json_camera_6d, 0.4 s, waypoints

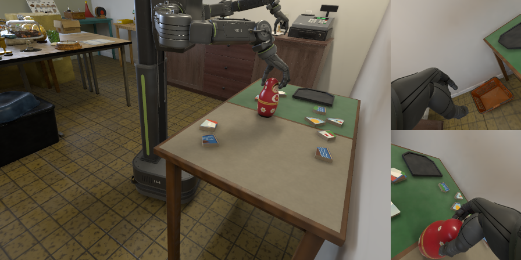R 302 -175 863, -5 86 51, 99 13 -11, 52, tips 13 -3 104, 17 62 105, 3 62 105, -11 56 102, -23 57 92. L 507 -585 1353, -5 86 51, -96 -19 22, 26, tips 13 -13 105, 12 -66 105, 5 -36 62, -8 -34 55, -18 -33 50. Base. Camera 1205, 5 -86 -51
{"right": {"position": [0.302, -0.175, 0.863], "rotation": [0.162, -0.501, 0.850, 0.985, 0.128, -0.112], "gripper": 0.052, "thumb": [0.013, -0.003, 0.104], "index": [0.017, 0.062, 0.105], "middle": [0.003, 0.062, 0.105], "ring": [-0.011, 0.056, 0.102], "little": [-0.023, 0.057, 0.092]}, "left": {"position": [0.507, -0.585, 1.353], "rotation": [-0.286, 0.474, -0.833, -0.957, -0.186, 0.223], "gripper": 0.026, "thumb": [0.013, -0.013, 0.105], "index": [0.012, -0.066, 0.105], "middle": [0.005, -0.036, 0.062], "ring": [-0.008, -0.034, 0.055], "little": [-0.018, -0.033, 0.050]}, "base": [0.000, 0.000, 0.000]}

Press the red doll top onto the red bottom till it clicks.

{"right": {"position": [0.278, -0.239, 0.830], "rotation": [0.162, -0.501, 0.850, 0.985, 0.128, -0.113], "gripper": 0.081, "thumb": [0.013, -0.010, 0.104], "index": [0.018, 0.089, 0.104], "middle": [0.003, 0.089, 0.105], "ring": [-0.011, 0.085, 0.103], "little": [-0.024, 0.086, 0.087]}, "left": {"position": [0.507, -0.585, 1.353], "rotation": [-0.286, 0.473, -0.834, -0.957, -0.185, 0.223], "gripper": 0.025, "thumb": [0.013, -0.013, 0.105], "index": [0.013, -0.066, 0.105], "middle": [0.005, -0.036, 0.062], "ring": [-0.008, -0.034, 0.055], "little": [-0.018, -0.032, 0.049]}, "base": [0.000, 0.000, 0.000]}
